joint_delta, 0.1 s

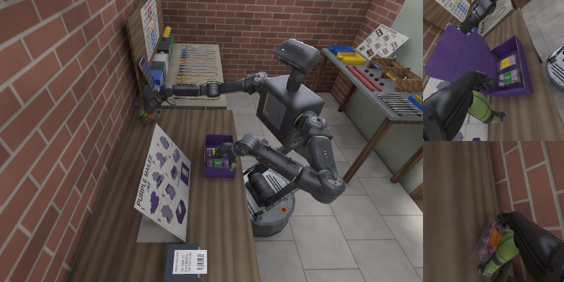R joints 57 41 -34 60 44 -58 -26, 670 -452 34, 17 -40 -90, 93 37 1, 96, tips 16 -16 120, 21 110 121, 4 106 125, -12 106 122, -28 102 104. L joints 92 60 -82 115 107 -63 -35, 425 153 146, 17 2 -99, -7 100 0, 69, tips 15 -5 125, 21 -88 126, 4 -88 126, -13 -89 122, -27 -87 110. Torso joints 306. Base. Camera 766 741 905, -30 -67 -68, -93 37 4

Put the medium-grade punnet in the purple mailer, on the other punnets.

R513515505538502460514498t497506501i500496501m500491501r500496501l500502500 L500500500500500500500499t500500500i500500500m500499500r500500500l499496499 B500500500
